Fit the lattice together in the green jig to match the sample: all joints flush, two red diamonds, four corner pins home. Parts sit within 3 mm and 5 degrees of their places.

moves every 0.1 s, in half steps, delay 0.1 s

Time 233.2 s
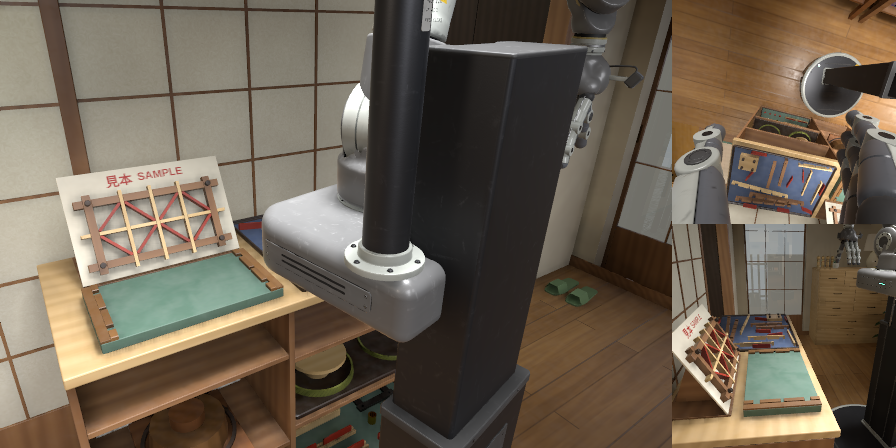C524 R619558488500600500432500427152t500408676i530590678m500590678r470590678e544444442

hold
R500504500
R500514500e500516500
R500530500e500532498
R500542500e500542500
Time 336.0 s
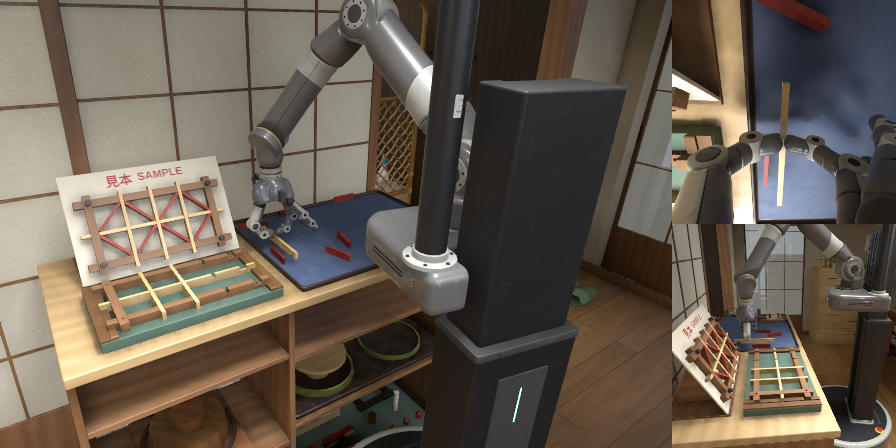C524 R462643556503600502582496557001t500486658i530612666m500510660r470614666e520502524

R489454420t500508495i500497502m500488493r500497502e512462456
R479478396
R472492383t500509495i500497502m500487493r500496502
R464498385m500486492r500497502
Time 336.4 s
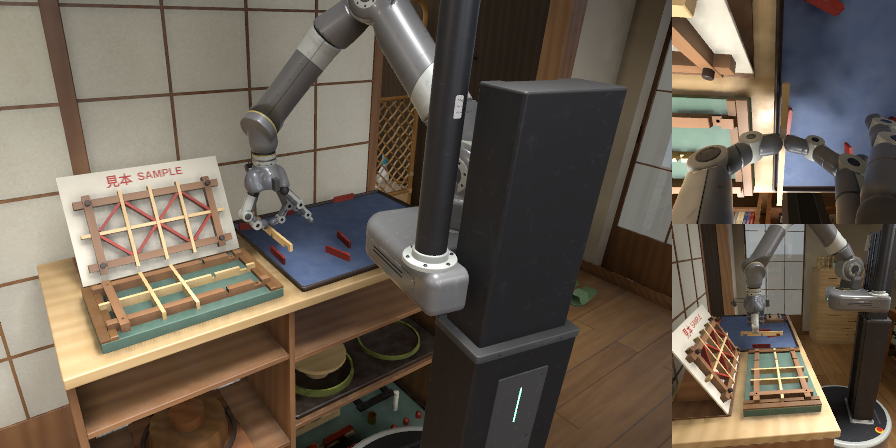C524 R460632540503600502582497557001t500486658i530610668m500510660r470610668e523493514

R454500396t500510494i500497502m500485491r500497502
R442502413
R433502428t500511493i500497502m500484490r500497502
R424500442e457526486
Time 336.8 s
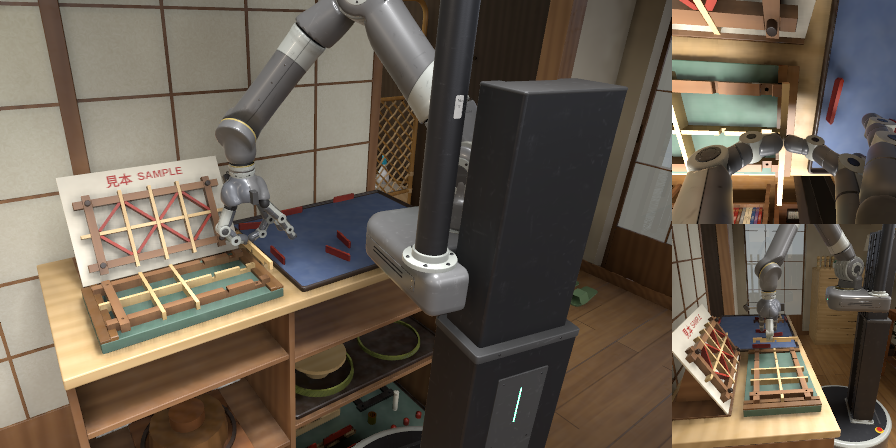C524 R449632517503600502582496557000t500486658i530606670m500510660r470606671e515492504

R421500455i500497502m500483489r500497501
R433514469
R450526479t500512492i500497501m500481488r500497501
R471528490
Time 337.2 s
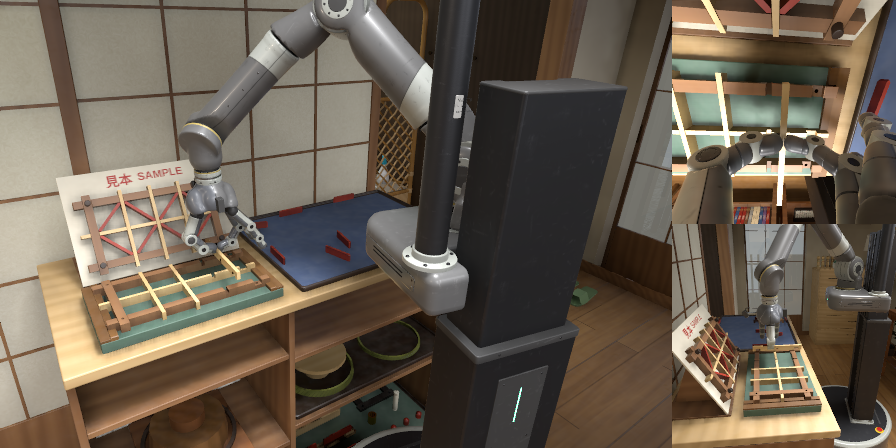C524 R433633507504600502582496557000t500486658i530603672m500510660r470603672e505499501

R489524496t500514491i500497501m500480487r500497502
R498514499
R500504500i500497502m500478486r500497502
hold
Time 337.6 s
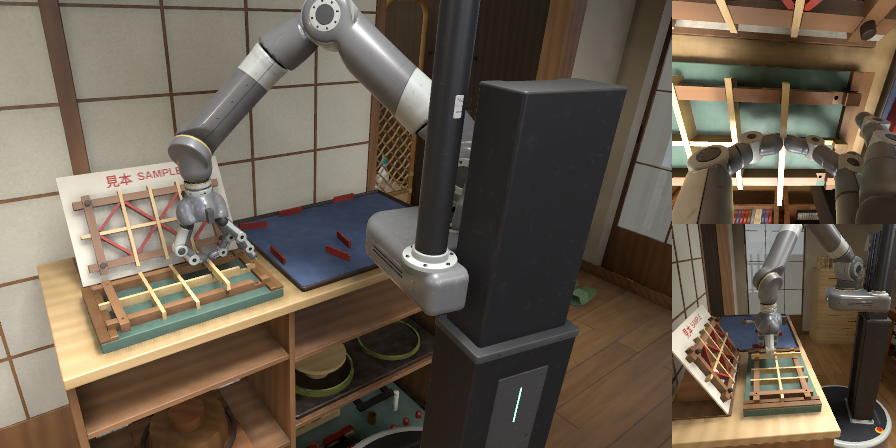C524 R429639505504600502582496557000t500486658i530600673m500510660r470600673e500504501

Rt500515490i500496502m500477485r500497501
hold
Ri500497501m500477484r500497501
Ri500514492r500513493
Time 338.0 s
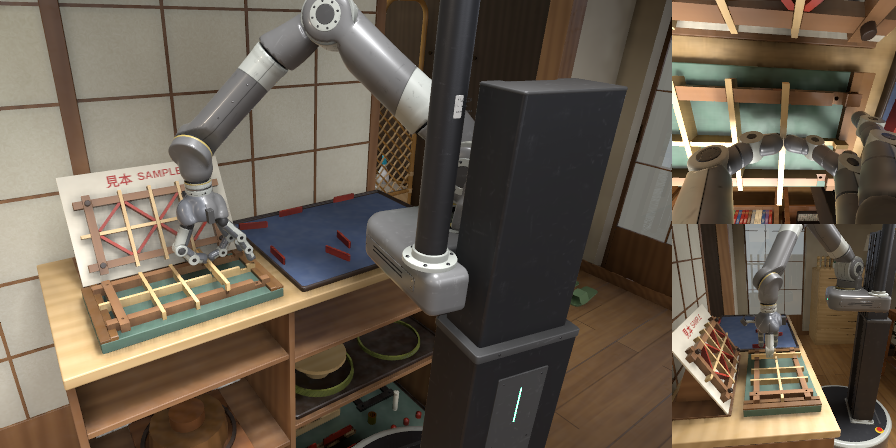C524 R429639506503600502582496557000t500486659i530596676m500510661r470596675e501504501

Ri500514492
Ri500514492r500514492
Ri500513491r500513491
Ri500513491r500513491
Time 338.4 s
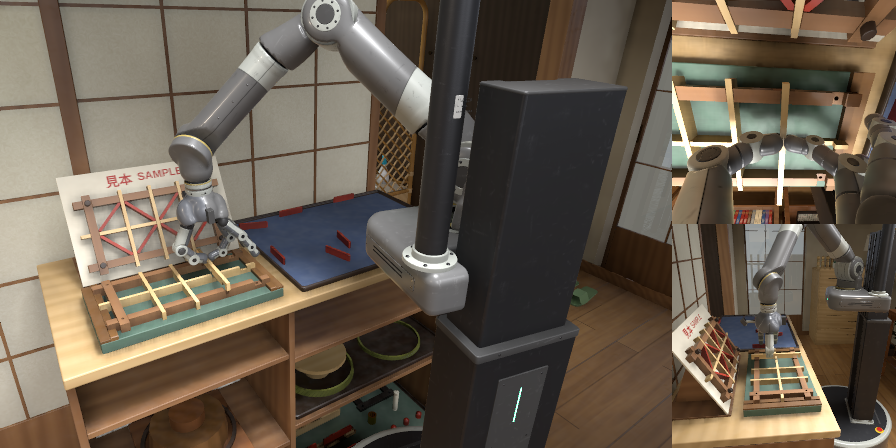C524 R429639506503600502582496557000t500486659i530611667m500510661r470610668e501504501

Ri500511491r500511491
Ri500509493r500509493
Rr500506495
hold
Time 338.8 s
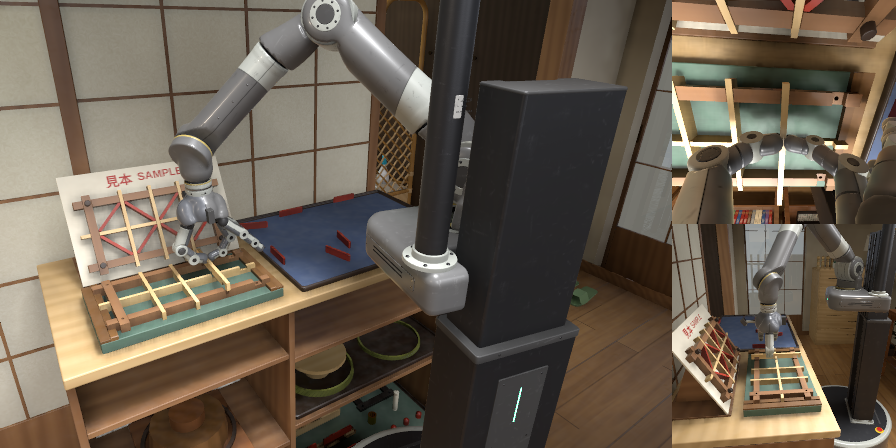C524 R429639506503600502582496557000t500486659i530625657m500510661r470625657e501504501

hold
R500502500
R500506500
R500508500500498502500
R500508500
R502508501
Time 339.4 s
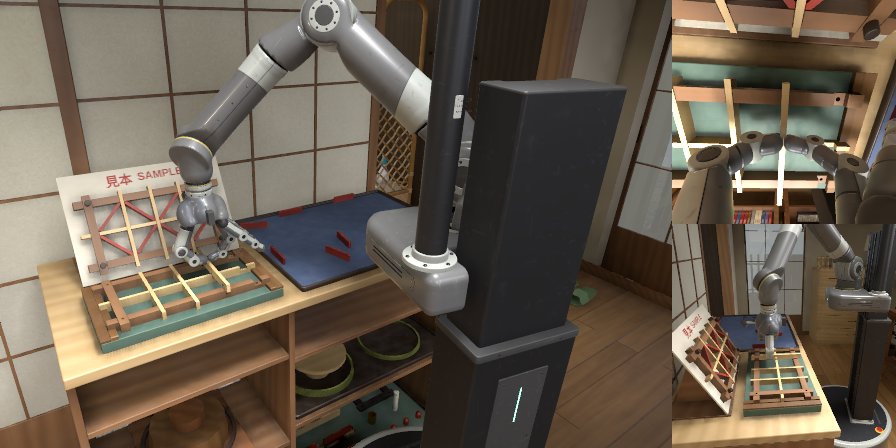C524 R429640506503600502582496557000t500486659i530626655m500510661r470626655e500504501

R502510500
R500510500
R500510500
R500508500
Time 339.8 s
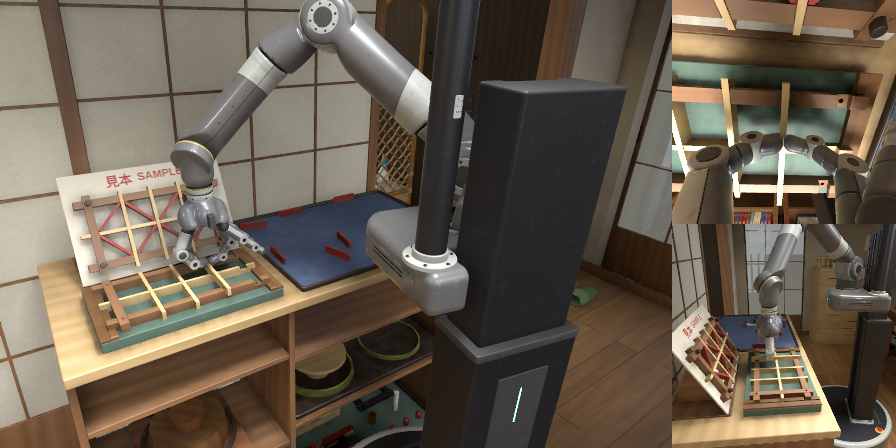C524 R429642506502600502582497558000t500486659i530626655m500510661r470626655e500505501

R500508500
R500510500
R500510500
R500506500
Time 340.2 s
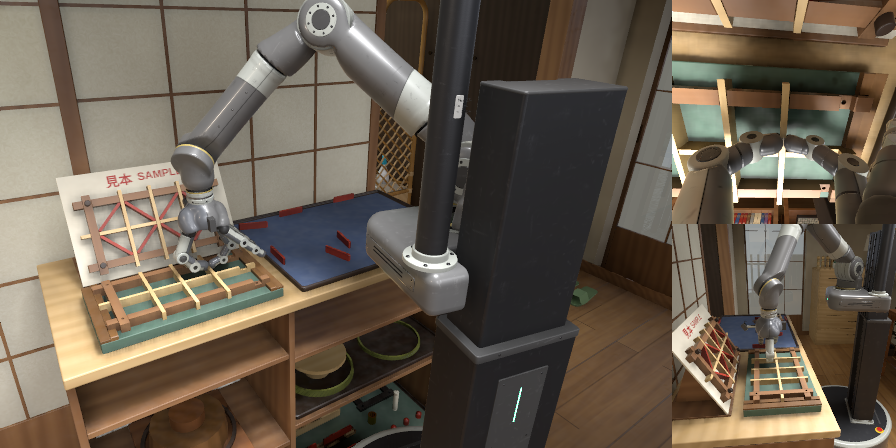C524 R429644506502600502582497558000t500486659i530626655m500510661r470626655e499506501

hold
R500502500
hold
hold
Rt500512493m500482489
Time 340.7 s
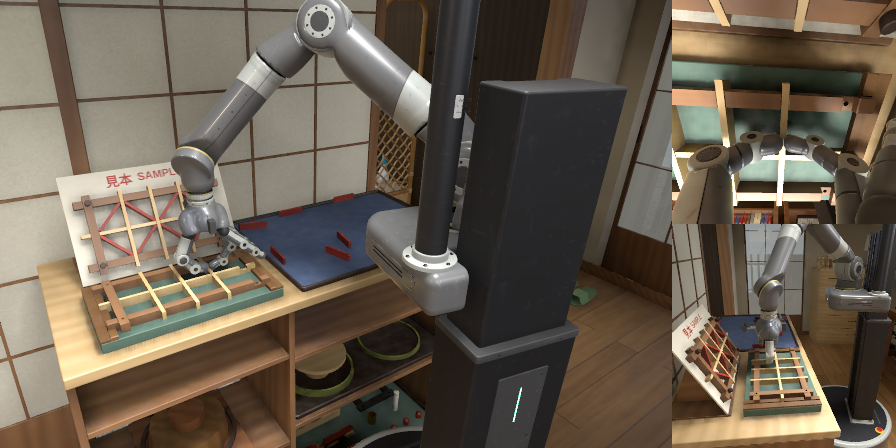C524 R429645506502600502582497558000t500486659i530626655m500510661r470626655e498507501

Rt500504498m500493497
R500500500t500499500m500501500
Rt500498500m500502500
Rt500496500m500504500
Rt500495500m500505500
Ri500499501m500505500r500499501
hold
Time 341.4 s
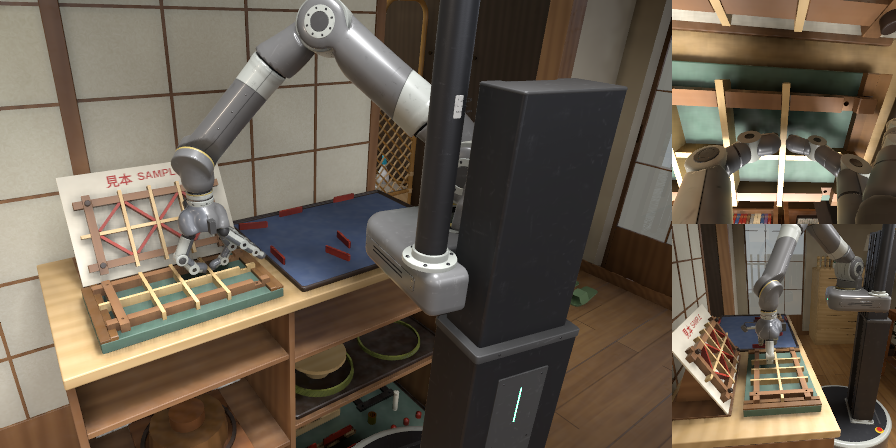C524 R429645506502600502582497558007t500483659i530626655m500513661r470626655e498507501

Rt500499499r500499501
Ri500499501r500499501
Rm500500499
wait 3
R502484500t500496500m500505500
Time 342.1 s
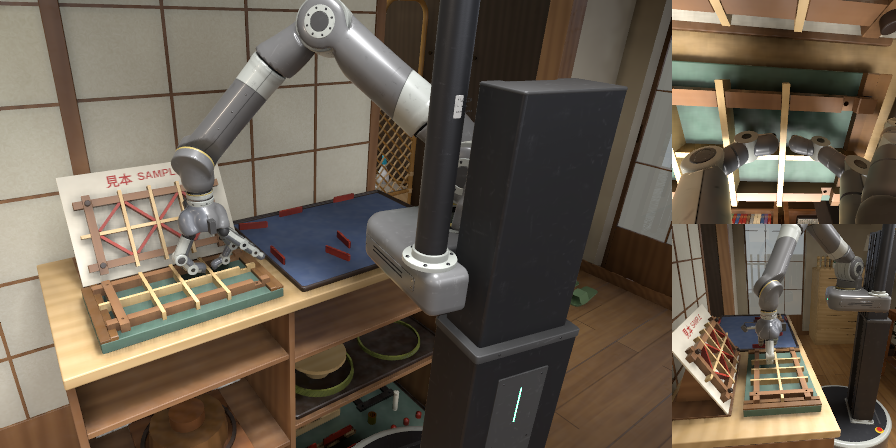C524 R429645506502600502582497558012t500481658i530625657m500516660r470625657e498507501

R502470501
R513464509
R527468520
R550480535500502498500t500499500e536472520
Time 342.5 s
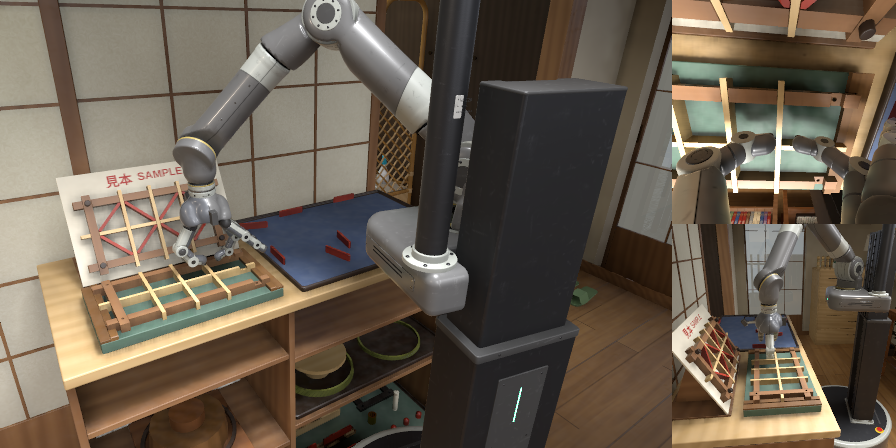C524 R431639507502600502582497558020t500478658i530625657m500521660r470625657e501503501

R571494549e541474525
R587500562501500498500e547472524
R596500565503500495500e549470523
R601498568
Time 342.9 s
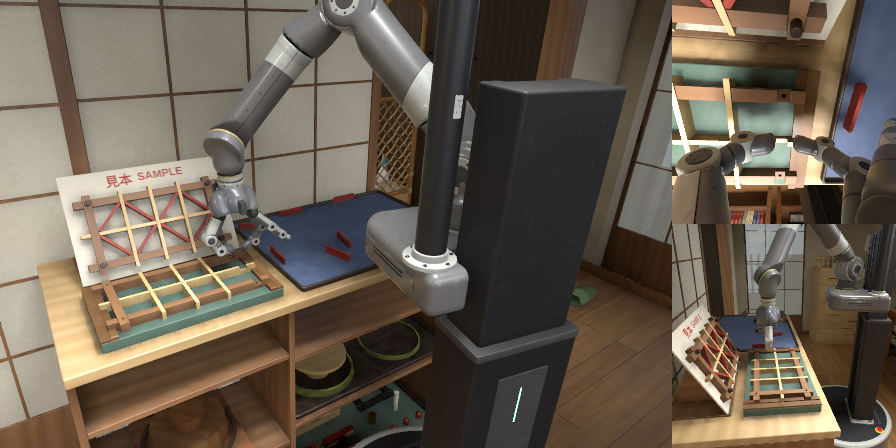C524 R447637518503600503582495557021t500477658i530625657m500521660r470625657e510497505

R599500571503502495500
R599500571502502493500
R599500569504502493500
R599500571504502493500
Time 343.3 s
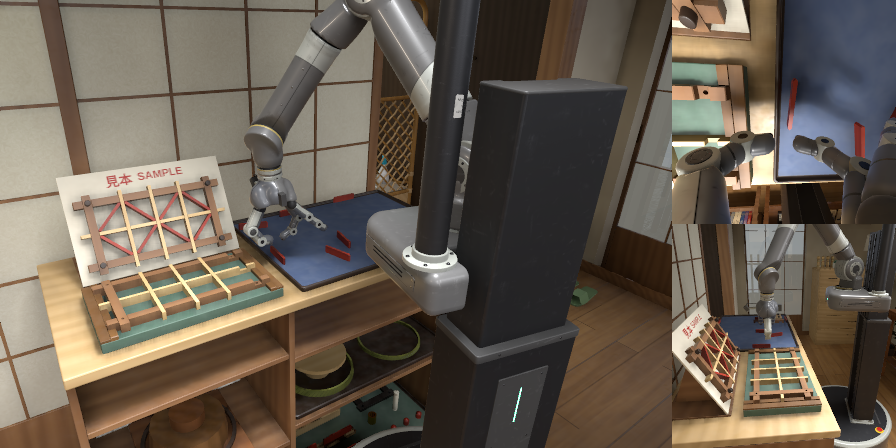C524 R470637534507600505582492556021t500477658i530625657m500521660r470625657e521491510

R599500569504502493500e541488517
R599500569504502493500e539490517
R601500568506502490500e534492514
R599498569506502490500e530494513
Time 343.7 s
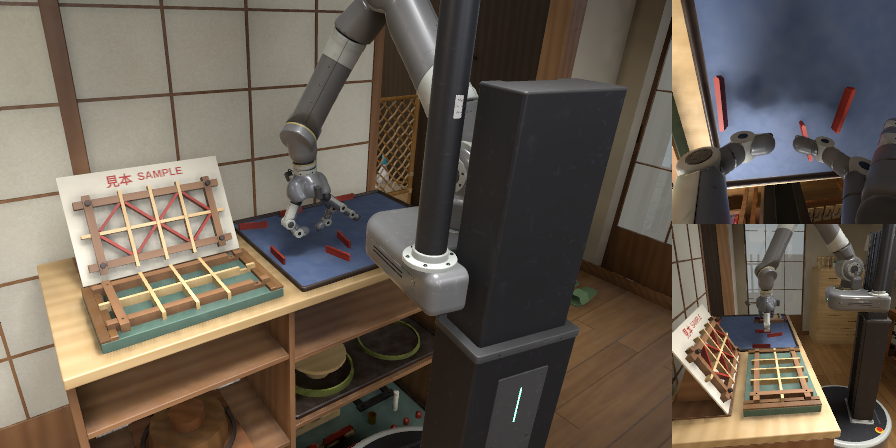C524 R492637549512599508582486555021t500477658i530625657m500521660r470625657e531488513

R597498569504502493500
R599500569504502493500
R599500569504502493500
R599500571505502495500
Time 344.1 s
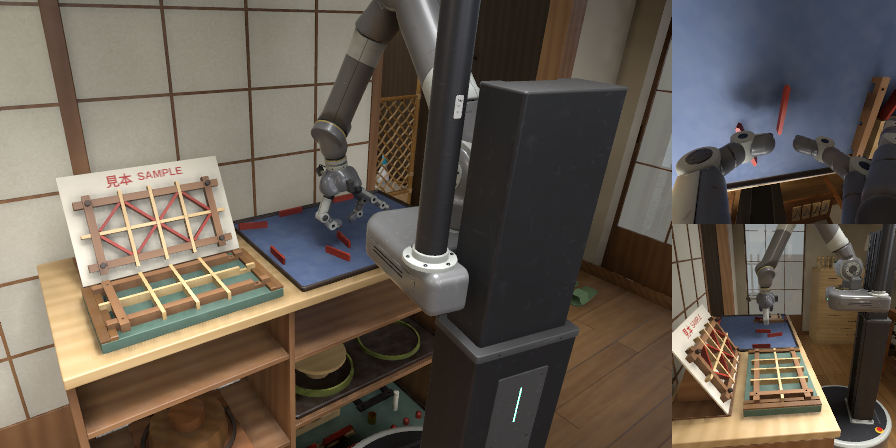C524 R515637564517598511582480553021t500477658i530625657m500521660r470625657e538487516

R599500571503502495500
R599500571503502495500e540506530
R597502569
R589512561503500497500
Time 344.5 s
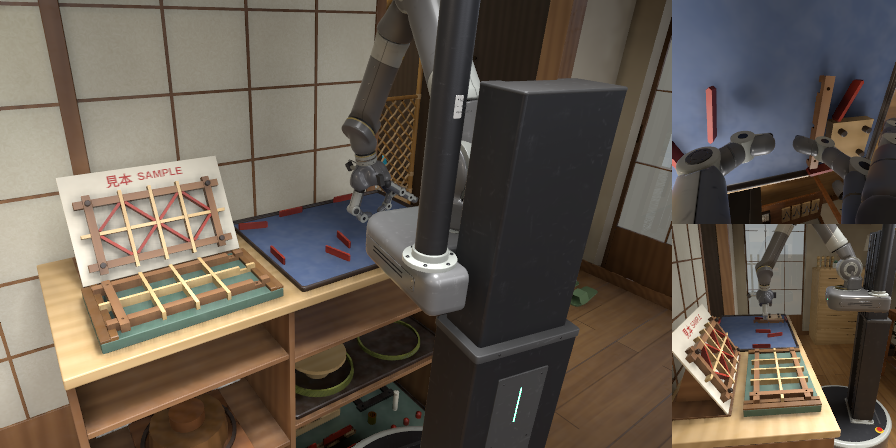C524 R537637580520597512582476552021t500477658i530625657m500521660r470625657e546487522

R574522550
R552526535501502498500
R530522522
R513514509
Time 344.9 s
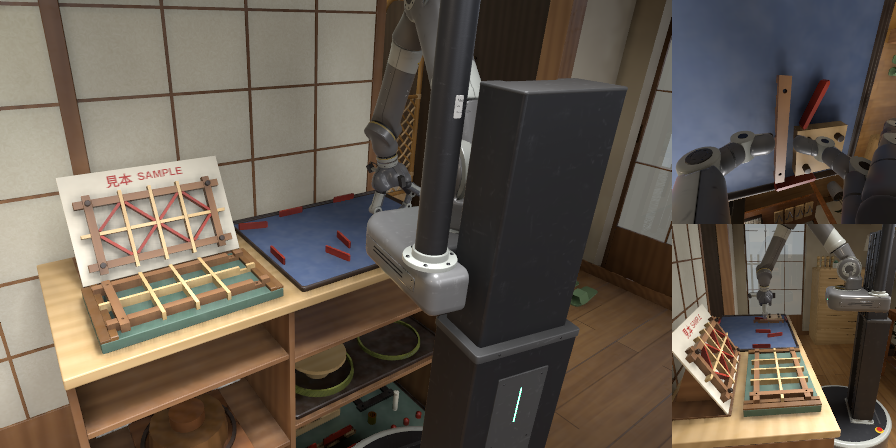C524 R551642590521597513582475551021t500477658i530625657m500521660r470625657e552491529

hold
hold
hold
hold
R500512500
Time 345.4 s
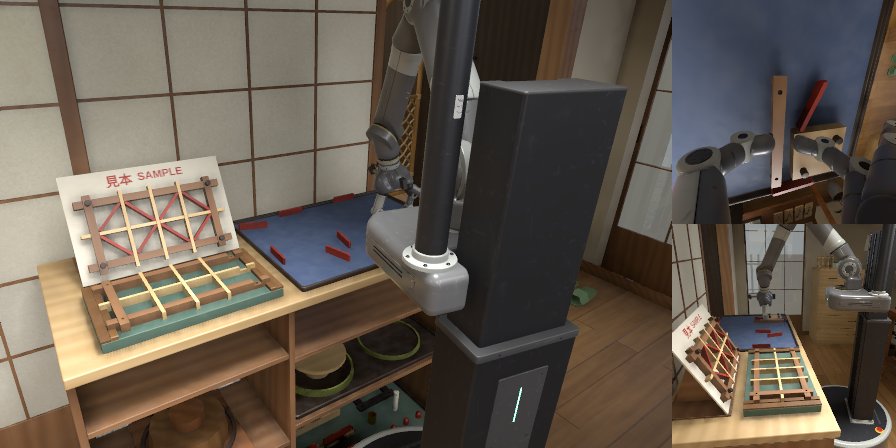C524 R552643591522597513582475551021t500477658i530625657m500521660r470625657e552493531

R500524498
R500530498
R500528500
R502520500
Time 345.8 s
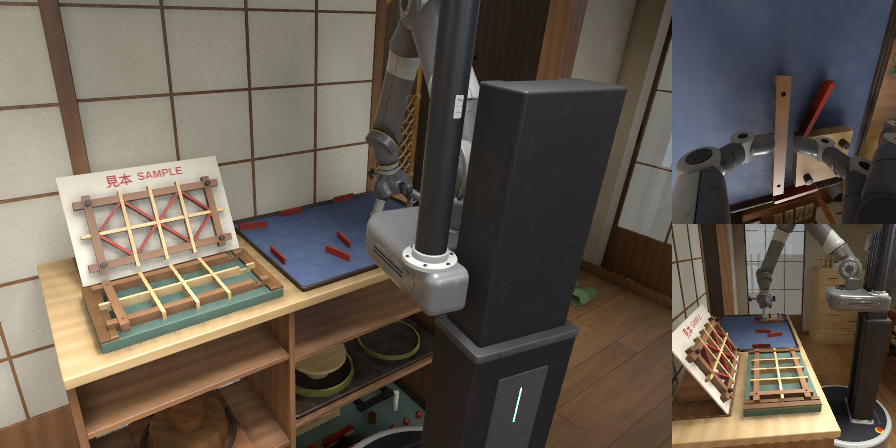C524 R552648590522597513582475551021t500477658i530625657m500521660r470625657e550495533

R500510500
R500504500
R500502500
hold
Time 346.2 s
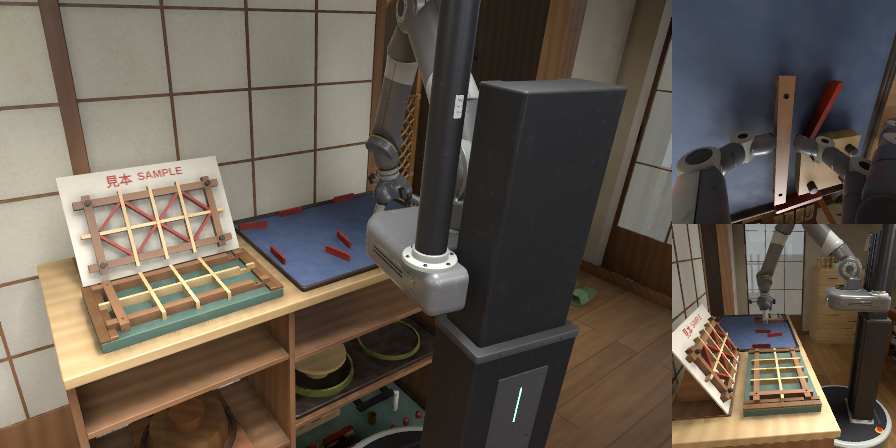C524 R552651590522597513582474551021t500477658i530625657m500521660r470625657e549497535

hold
Rt500504500m500496500
Rt500505500m500495500
Rm500495500
Rt500504500m500495500
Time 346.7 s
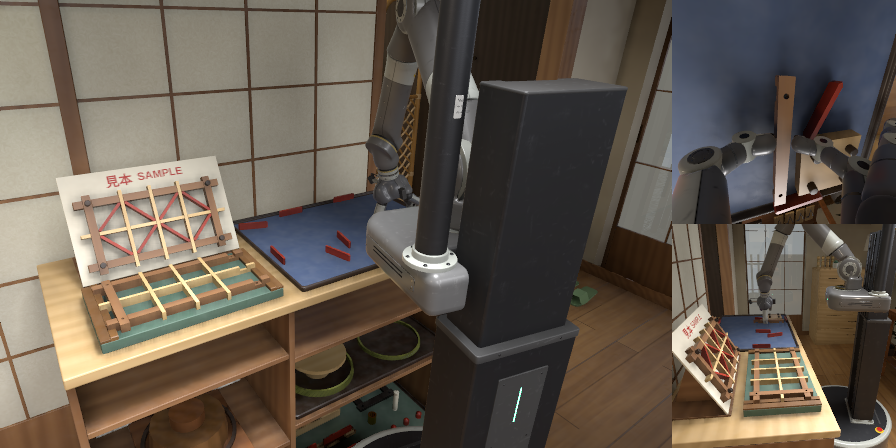C524 R552651590522597513582474551015t500480658i530625657m500518660r470625657e549497535

Rt500498500m500499500
Rt500501498i500498501m500495497r500498501
Ri500497503r500497503
Rt500503499i500496503m500495498r500497503
Ri500495504r500495504
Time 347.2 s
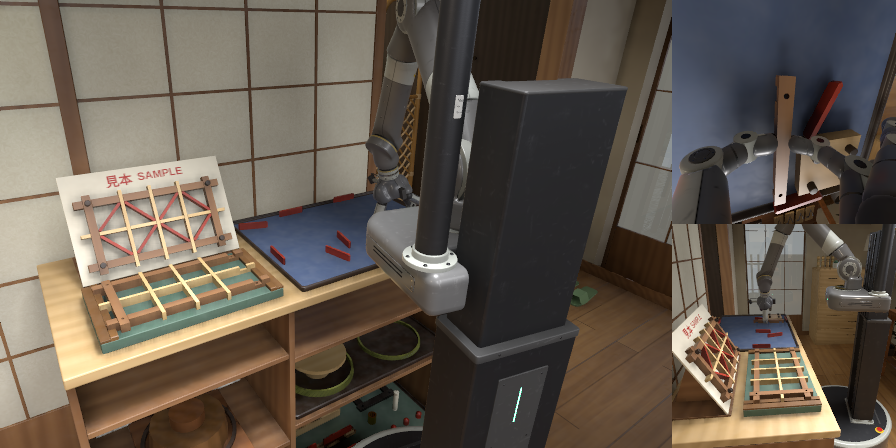C524 R552651590522597513582474551012t500480657i530623658m500515659r470623658e549497535

Rt500504499i500495504r500497502
Rt500504498i500495504m500494498r500499501
Rt500505498i500495503m500493497r500502498
R500500500i500496503m500492497
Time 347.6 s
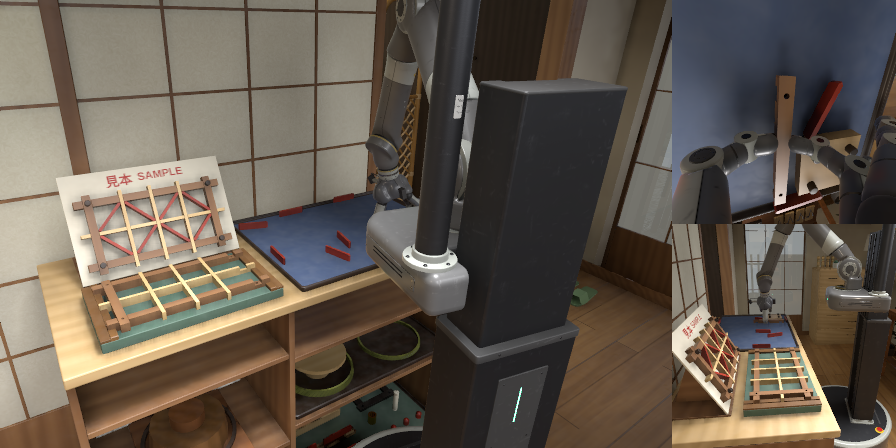C524 R552651590522597513582474551012t500481658i530617663m500516660r470615665e549497535

R500498500
Rt500506497i500497502m500490496r500496503
Rt500507496i500497502m500490495r500493505
Rt500508496i500497502m500489494
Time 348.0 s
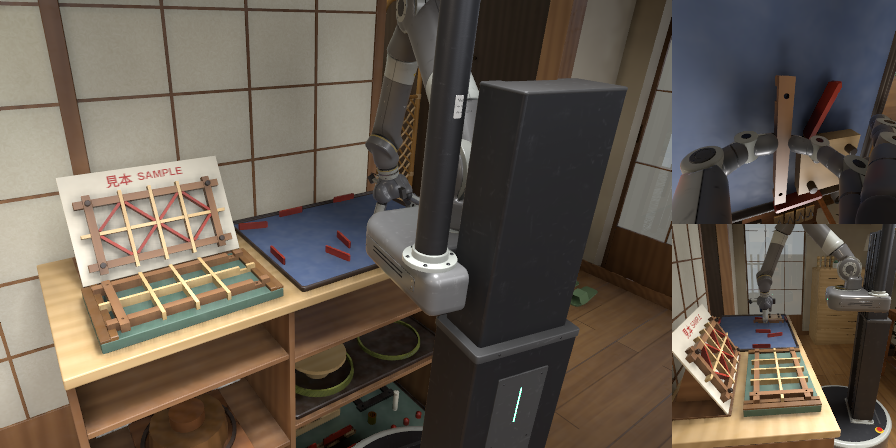C524 R552650590522597513582474551011t500481658i530613666m500515660r470617663e549497535

hold
Rt500509495i500497502m500487493r500496502
hold
R500496500t500510494i500497502m500486492r500496502
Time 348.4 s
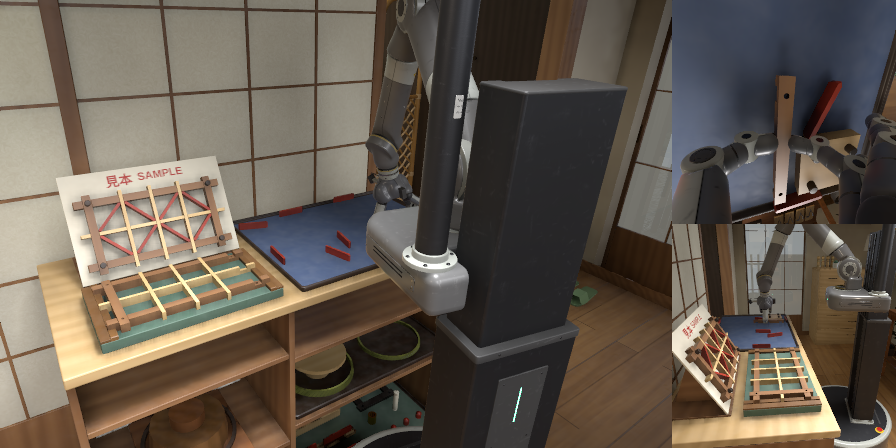C524 R552650590522597513582474551011t500481658i530609669m500515660r470609669e549497535

R500484500i500497502m500485492r500497502
R500466500
R495442495t500511494i500497502m500483491r500497502
R485426489t500512493i500496502m500483490r500497502e521456452
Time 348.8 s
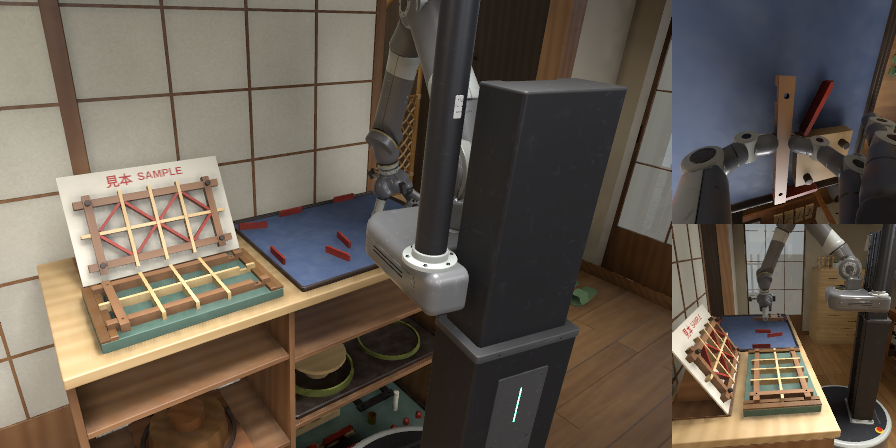C524 R552645590522597514582474551011t500481658i530606671m500515660r470606671e550494533

R465434473e509460451
R440456457t500513493i500497502m500481489r500497502e489470455
R416478442t500513492i500497501r500497502e472482461
R405494430i500497502m500480488r500496502e462490468
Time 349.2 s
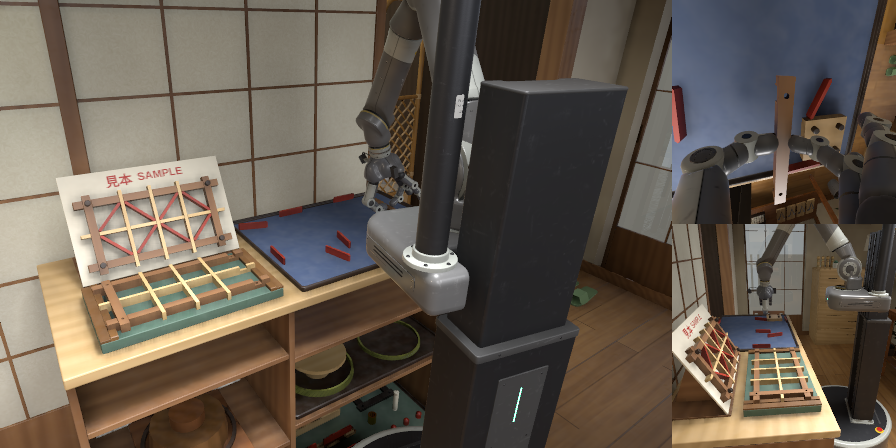C524 R542632583521597514582474551011t500481658i530602673m500515660r470602673e551486522

R400500427498498500500
R398502426t500514491i500497501m500479487r500497501
R396500428498498500500t500515491i500497501m500478487r500497501
R398500428i500497501m500478486r500497501
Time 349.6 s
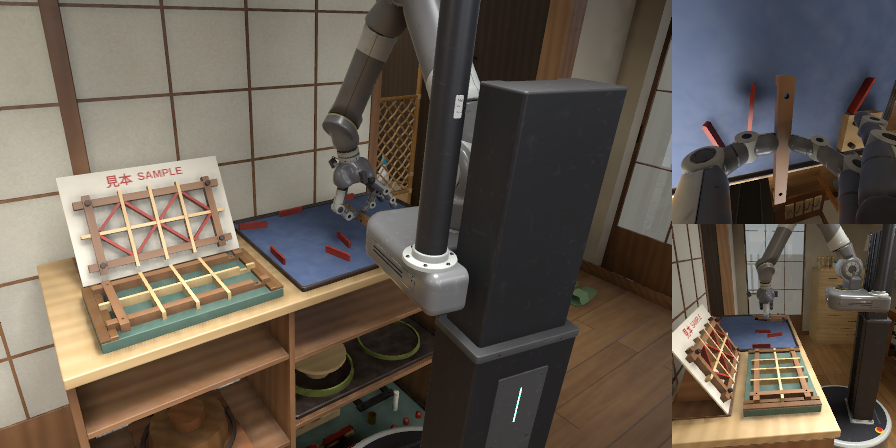C524 R522632569521597514582475552011t500481658i530599674m500515660r470599674e542484515

R398500426499498502500
R398500426499496502500i500498501r500498501
R398500426e461510485
R398502426499498502500
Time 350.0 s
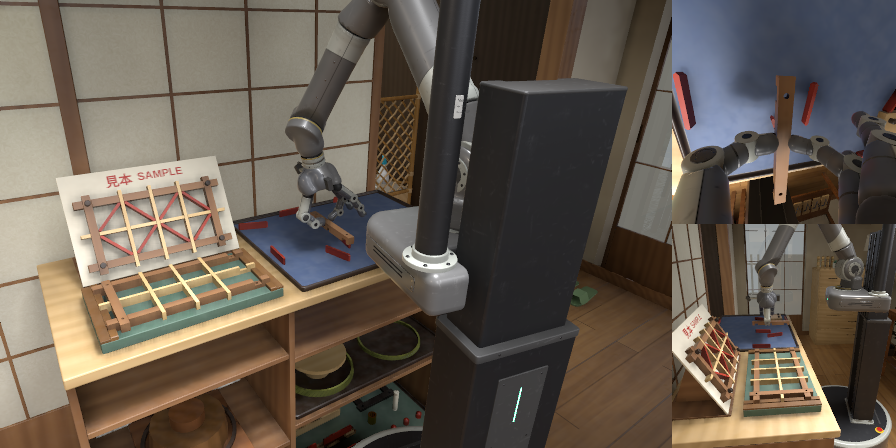C524 R496632551520597514581475554011t500481659i530596675m500515660r470595676e532485509

R398500428499498502500
R398500428499498502500
R398500426499498502500
R400500427
